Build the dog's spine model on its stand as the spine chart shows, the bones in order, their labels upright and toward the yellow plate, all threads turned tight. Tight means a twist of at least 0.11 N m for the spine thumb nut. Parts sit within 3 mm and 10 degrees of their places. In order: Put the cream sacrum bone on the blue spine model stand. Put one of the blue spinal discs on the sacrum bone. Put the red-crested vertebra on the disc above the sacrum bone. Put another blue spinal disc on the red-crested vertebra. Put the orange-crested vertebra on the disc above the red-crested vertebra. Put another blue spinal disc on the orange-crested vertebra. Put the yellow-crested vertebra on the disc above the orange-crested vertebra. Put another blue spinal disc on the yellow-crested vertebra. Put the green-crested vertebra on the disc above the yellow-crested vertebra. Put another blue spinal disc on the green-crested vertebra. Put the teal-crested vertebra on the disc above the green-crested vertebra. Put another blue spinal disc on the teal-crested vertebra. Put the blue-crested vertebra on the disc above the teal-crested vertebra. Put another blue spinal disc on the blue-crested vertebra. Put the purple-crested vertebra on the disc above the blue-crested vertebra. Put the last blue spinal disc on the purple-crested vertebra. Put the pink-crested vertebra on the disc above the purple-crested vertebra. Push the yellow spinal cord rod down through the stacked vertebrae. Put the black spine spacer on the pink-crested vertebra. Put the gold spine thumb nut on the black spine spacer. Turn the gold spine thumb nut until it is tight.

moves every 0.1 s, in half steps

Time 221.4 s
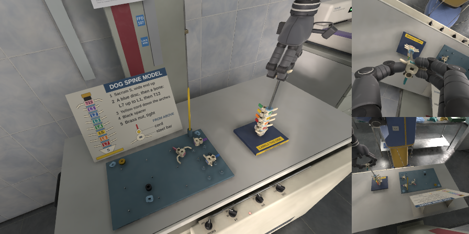C542 R579579381500600500427500432018t500479659i515518660m485521660e682476351

R498510496
R498506496
hold
hold
hold
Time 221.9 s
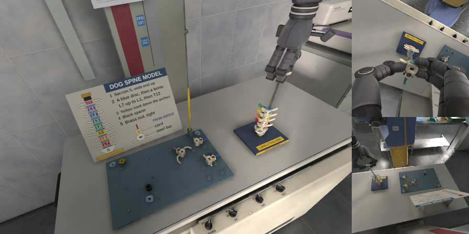C542 R578580381500600500427500432018t500479659i515518660m485521660e682477352

R500512496502500501500t500502499i500501500m500495497e507506499
R500526496505500503500m500496498
R499534497511500509500
R499536497518500517500
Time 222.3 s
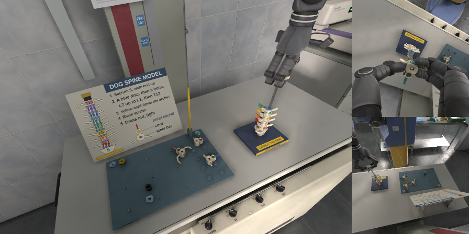C542 R578586381497600504427501432019t500479659i515519660m485521660e685480352

R500540496524500523500t500501499
R500542496527500525500e586594491
R498544496529500526500e585610493
R498546496526500524500i500499500e582610489
